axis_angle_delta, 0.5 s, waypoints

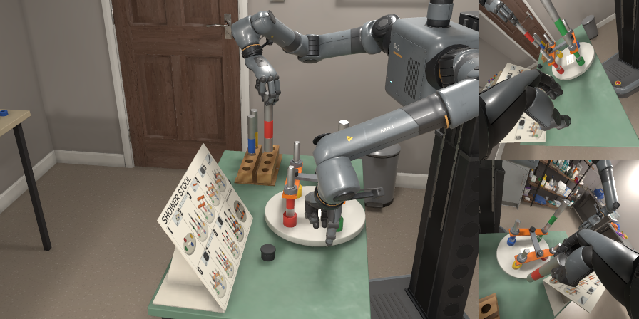R 512 -116 371, 0 0 -100, -35 94 0, 19, tips 16 29 123, 25 66 125, 6 63 124, -14 42 57. L 480 401 232, 0 0 -100, -1 100 0, 49, tips 17 -14 124, 26 -79 125, 6 -80 124, -13 -41 67. Base. Camera 801 1314 916, -12 -88 -46, -99 15 -3

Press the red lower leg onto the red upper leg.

right position: -2.6 17.8 6.4; rotation: 0.72 0.69 0.04 1.0; gripper: 0.5; thumb: 0.5 2.9 -1.2; index: -0.2 -1.9 -0.7; middle: 0.0 -1.3 -0.6; ring: 0.0 -0.1 0.0
left position: 0.0 0.0 0.0; gripper: 4.9; thumb: 0.0 0.0 0.0; index: 0.0 0.0 0.0; middle: 0.0 0.0 0.0; ring: 0.0 0.0 0.0
base: 0.0 0.0 0.0
